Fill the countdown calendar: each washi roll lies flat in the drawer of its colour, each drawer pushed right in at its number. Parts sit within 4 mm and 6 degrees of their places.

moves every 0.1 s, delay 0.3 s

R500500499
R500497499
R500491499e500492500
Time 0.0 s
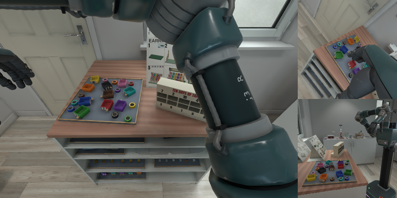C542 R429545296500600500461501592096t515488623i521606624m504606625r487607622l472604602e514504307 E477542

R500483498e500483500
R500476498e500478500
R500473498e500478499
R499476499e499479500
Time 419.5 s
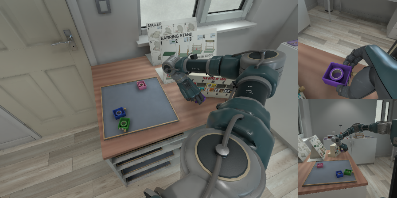C548 R565625365546586521542499409043t516517624i524575625m506575626r490543556l478542551e580554325 E450548

R521498498500483500500e518498481
R521498498500483500500e518497479
R521498498500484500500
R520498498500484500500
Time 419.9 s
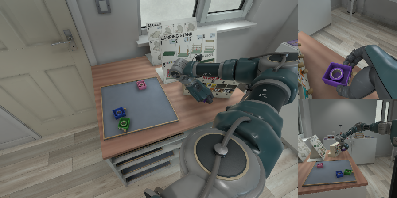C548 R574624365539586532564500423043t516517624i524575625m506575626r490543556l478542551e588551318 E450548

R519498499500485500500
R519498499500485499500
R519498499500485499500
R519498498500485500500t500522496
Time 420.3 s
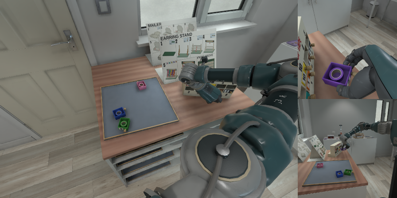C548 R582624366530587540581500441043t516517624i524575625m506575626r490543556l478542551e595550308 E450548

R518498499501486500500
R517498499501486500500
R517498499500487500500e509493477
R517498499500487500500
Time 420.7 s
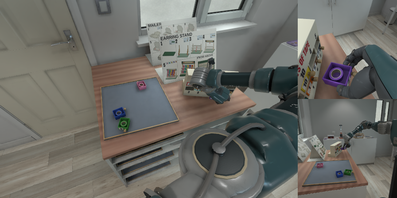C548 R590623366521587545591499459043t515517624i524575625m506575626r490543556l478542551e601546299 E450548

R516498500500487500500
R515498502500488500500
R513499504500490500500
R509499508500494500500
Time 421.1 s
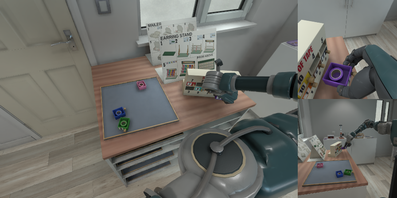C548 R597623366511587549598499478043t514517624i524575625m506575626r490543556l478542551e604542289 E450548

R504499512
R500499511501499500500
R499500508
hold
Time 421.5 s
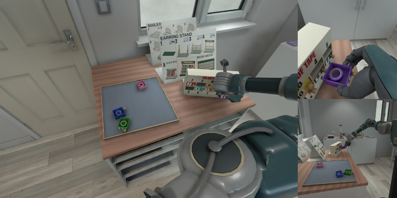C548 R602622369505587550599500490043t514517624i524575625m506575626r490543556l478542551e606538284 E450548

hold
hold
hold
R499499500
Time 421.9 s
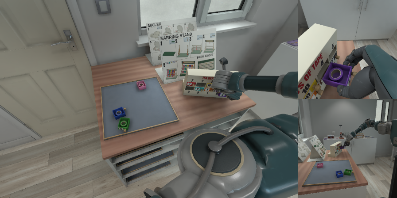C548 R602622372505586550600500491043t514517624i524575625m506575626r490543556l478542551e605539286 E450548

R499499501
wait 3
R499500499501500499500
R499500498503500499500
R498500498505500499500t503522496
